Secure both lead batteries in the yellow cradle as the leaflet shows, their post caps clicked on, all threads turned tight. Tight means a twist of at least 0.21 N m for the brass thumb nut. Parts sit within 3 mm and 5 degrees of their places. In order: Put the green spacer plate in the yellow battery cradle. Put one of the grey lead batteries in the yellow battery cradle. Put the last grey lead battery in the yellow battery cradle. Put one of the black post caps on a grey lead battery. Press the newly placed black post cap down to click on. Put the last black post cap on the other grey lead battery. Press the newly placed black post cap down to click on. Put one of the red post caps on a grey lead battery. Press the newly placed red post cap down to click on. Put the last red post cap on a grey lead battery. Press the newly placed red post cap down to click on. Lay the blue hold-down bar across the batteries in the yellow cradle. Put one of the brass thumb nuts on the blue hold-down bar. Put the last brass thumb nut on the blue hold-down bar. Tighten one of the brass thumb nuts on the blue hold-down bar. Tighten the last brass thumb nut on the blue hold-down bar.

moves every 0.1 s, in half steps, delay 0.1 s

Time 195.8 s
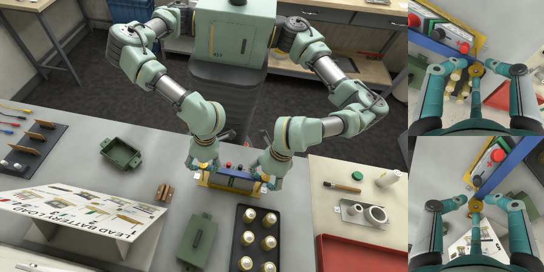C555 R500664333500600500492500400037t500473646i523513646m477513647e448587378 L550664322500600500569500572038t500527646i524487646m477487646e612617354

R498498504500506500500t500504500i496498500m505497500 L497498503500504500500t500496500i496502500m504502500
R498498504500506500500t500504500 L497498503500506500500
R497498503500514500500t500504500i496498500m505497500 L497498503500514500500t500496500i496502500m504502500
R497498503500550500500t500504500i496498500m505497499 L500496503499550498500t500496500i496502500m504502500
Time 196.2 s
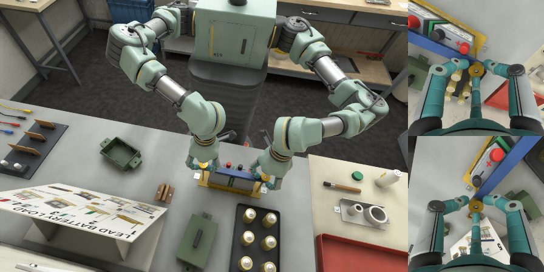C555 R500664333500600500489500401029t500477646i520511646m481511647e448588378 L550664322500600500571500570030t500524646i520488646m480489646e611617354

R500498503500590500500t500504500m500500499 L500496503499590498500t500496500m504502500
R500496503500618500500t500501500i499500500m502498499e499516496 L500496503500618500500t500501500i496502500m500499500
R500498503498624501500t500503498i496498498m506495497 L498498504500624500500t500499499i497503498m504501498e497480497
R497498503497626500500t500505497i493496496m510492495 L498498504500626500500t500495498i494506496m508504496
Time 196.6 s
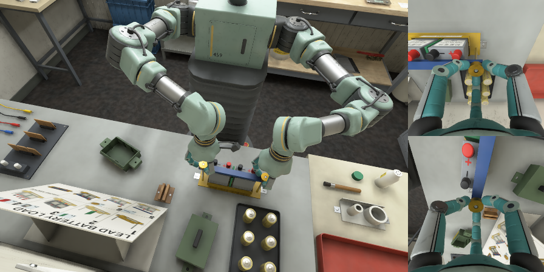C555 R500664333500600501430500429026t500479647i518510647m483512647e448589378 L550664322500600500599500511027t500522646i517488647m482489647e612612354

R497498503497626500500t500506497m509492496 L498498504500626500500t500491497i490508495m511507495
R497496503499628498500 L497496505500628500500t500493498i494504497m508504497
R495496504500628500500t500507498i494498498m507494497 L495496507500628500500t500494498
R494496505500628500500 L496496508500628500500m507503497
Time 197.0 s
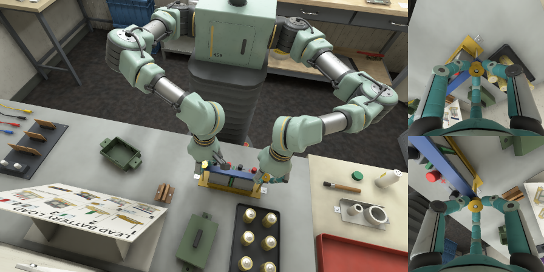C555 R500664333500600500400500502024t500479646i517509646m483510647e447591378 L550664322500600500576500435024t500522647i517490646m483491646e612608354

R494496508500628500500t500508497i493497497m509493496 L498496510500626500500t500493497m508503497
R495498509498628501500t500509496i492496497m510492495 L499496511500626500500t500492497i493504497m509504496
R495498512498628501500t500510496 L500496513500626500500t500491496i492505496m510504495
R497498513498626501500t500510496 L503496513500628500500t500490496i491505496m511504495
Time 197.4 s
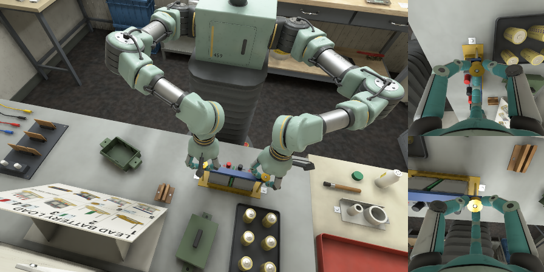C555 R500664333500600500426500567024t500478647i517509646m484509647e446592378 L550664322500600499516500401024t500522647i516490646m483492646e613604355

R497498513500628500500 L505496512500628500500i492504496
R500498513500628500500m510494495 L506496511502628499500m510503496
R502498512500628500500 L506496508500626497500
R503498510500626500500 L508496506500626497500
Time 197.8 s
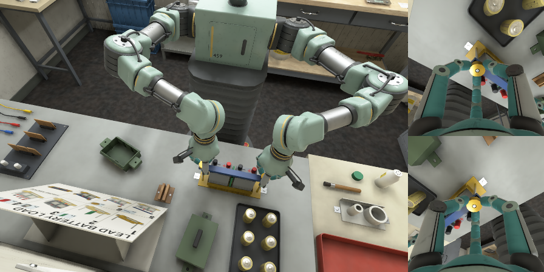C555 R500664334500600499508501600024t500477647i516508646m483508647e445594378 L550664322500600499431499428024t500523647i516491646m483492646e613599356

R505498509502626499500 L508496504502626499500
R505498509503628500500i495497497 L508496504502626499500
R506498508503626500500 L508496501500624500500
R506498508501616502500 L507496499500614500500
